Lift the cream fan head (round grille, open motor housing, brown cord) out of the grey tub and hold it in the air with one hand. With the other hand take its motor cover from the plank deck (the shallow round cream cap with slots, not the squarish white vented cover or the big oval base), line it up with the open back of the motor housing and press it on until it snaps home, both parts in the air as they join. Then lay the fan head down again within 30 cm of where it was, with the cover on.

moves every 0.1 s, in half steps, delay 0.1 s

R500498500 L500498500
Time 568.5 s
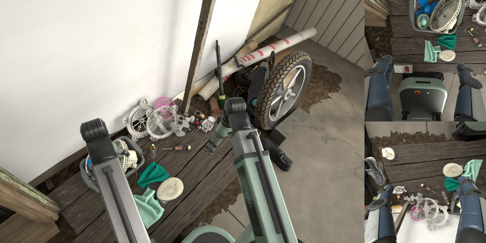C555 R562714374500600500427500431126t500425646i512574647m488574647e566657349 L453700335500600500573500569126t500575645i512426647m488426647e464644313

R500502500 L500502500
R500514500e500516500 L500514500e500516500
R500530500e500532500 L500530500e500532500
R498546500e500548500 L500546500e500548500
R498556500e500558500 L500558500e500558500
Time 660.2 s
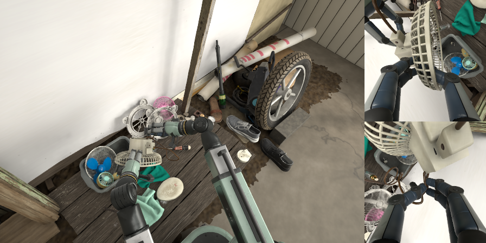C555 R487711379416552515446416489000t500495645i512509647m488508646e547683347 L473706346497562578471574440000t500496639i512479648m488486645e485675277

R507496516t500512494m500491496
Ri500490495
Rt500511495i500490496
Rm500492497
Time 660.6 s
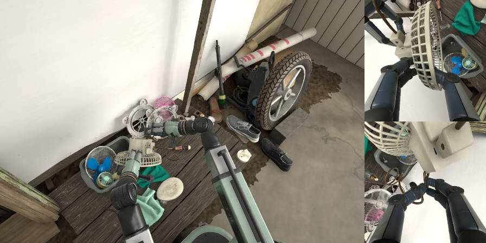C555 R487711379416552515446416489000t500495645i512510647m488508646e547684347 L473706346497562578471574440000t500496639i512479648m488486645e485675277

Rt500510495i500490496
hold
Ri500490496
hold
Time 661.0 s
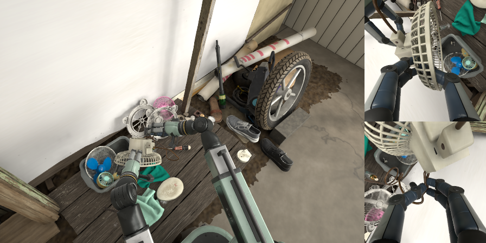C555 R487711379416552515446416489000t500495646i512510647m488509647e547684347 L473706346497562578471574440000t500496639i512479648m488486645e485675277

hold
Rt500518489i500484492m500485493
Rt500529480i500475486m500476487
R505498515t500533475i500471483m500472484
R498502516t500533475
R494506517
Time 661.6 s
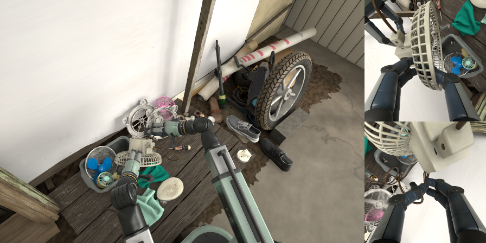C555 R486711379416552515446416489000t500496645i512509646m488508646e547684347 L473706346497562578471574440000t500496639i512479648m488486645e485675277

R492508519i500471484
R492508519
R494506517
R505498515
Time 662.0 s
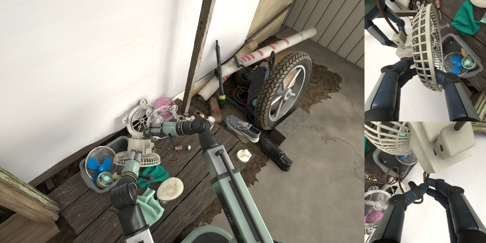C555 R484713380416552515446416489000t500496645i512509646m488508646e545685348 L473707346496563578471574439000t500496640i512480649m488486645e485675277

R513492513 L498494483
R520486513
R522486513
R524484512
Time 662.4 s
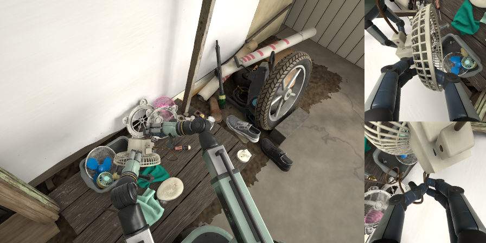C555 R485712380416552515446416489000t500496645i512509646m488508646e546684347 L473706346497563578471574439000t500496640i512480649m488486645e485675277

R524484512
R524482510
R525482508
R525482508
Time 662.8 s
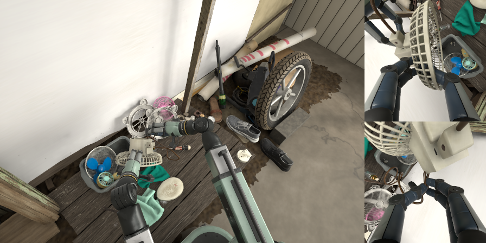C555 R488711379416552515446416489000t500496645i512509647m488508646e548683347 L473706346498562578471575440000t500496639i512479648m488486645e485675277

R523484507
R514490511
R504498517
R497502520
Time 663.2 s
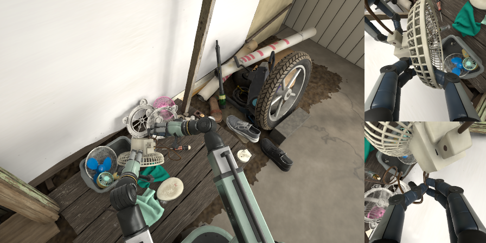C555 R490709378416552516446416489000t500496645i512509647m488508646e549682346 L474706346498562579471575440000t500496639i512478648m488486645e485675276

R493504521i500471483
R494506519
R492508519
R492508519
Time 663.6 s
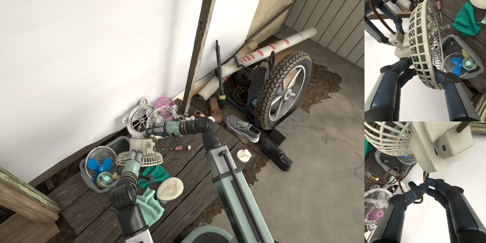C555 R487711379416552515446416489000t500496645i512509647m488508646e547684347 L473706346498562578471575440000t500496639i512479648m488486645e485675277

R490508518
R490508518
R492508517
R500502516
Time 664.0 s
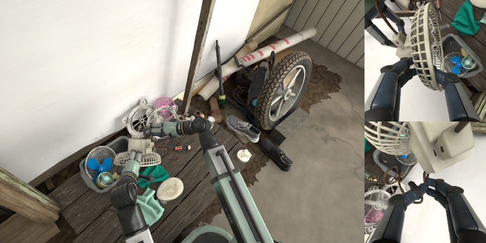C555 R484713380416552515446416489000t500496645i512509647m488508646e545685348 L473707346496563578471574439000t500496639i512479649m488486645e485675277

R509496514
R517490514
R522486513
R522484513
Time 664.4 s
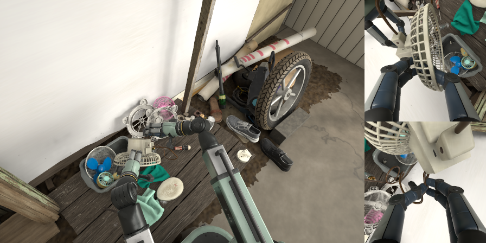C555 R485712380416552515446416489000t500496645i512509647m488508646e546684347 L473707346496563578471574439000t500496639i512479649m488486645e485675277

R524484512
R524484510
R525482508
R525482508
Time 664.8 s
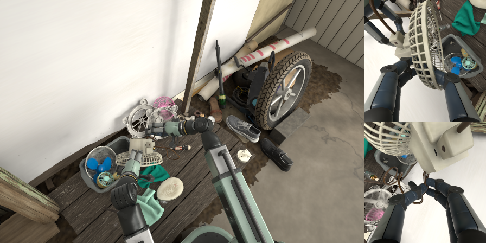C555 R488710379416552515446416489000t500496645i512509647m488508646e548683347 L473706346497562578471574440000t500496639i512479649m488486645e485675277

R525484508
R516488510
R509494514
R500498516
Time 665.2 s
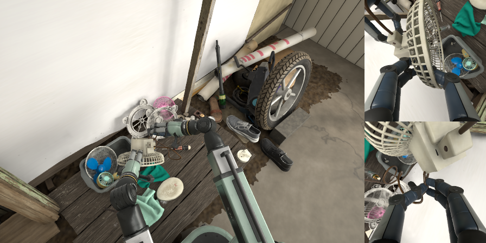C555 R490709378416552516446416489000t500496645i512509647m488508646e549682346 L474706346498562579471575440000t500496639i512478648m488486645e485675276

R496502519
R496504519
R496504519
hold
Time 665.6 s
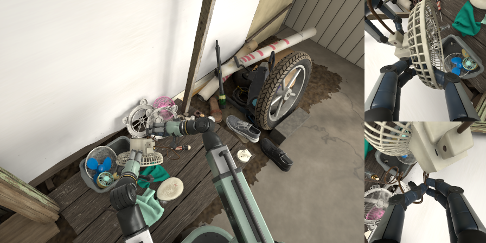C555 R487710379416552516446416489000t500496645i512509647m488508646e548683347 L473706346498562578471575440000t500496639i512478649m488486645e485675277

hold
hold
hold
hold
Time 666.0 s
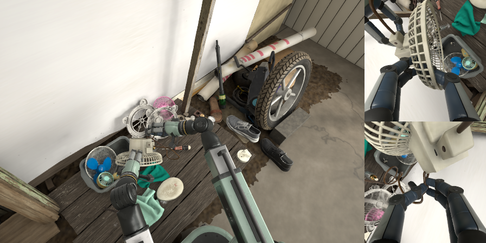C555 R487711379416552515446416489000t500496645i512509647m488508646e547683347 L473706346497562578471574440000t500496639i512478649m488486645e485675277

R509498516496506501500
R510500517491510502500
R510502517485514503500
R513502515481518504500
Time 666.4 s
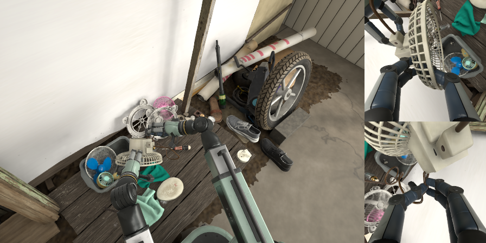C555 R487711379416552515447416494000t500496645i512509647m488508646e547684347 L473706346497562578471574440000t500496639i512478649m488486645e485675277

R513504515476520505500
R514504518476520505500
R514506518476520505500
R514506518476520505500
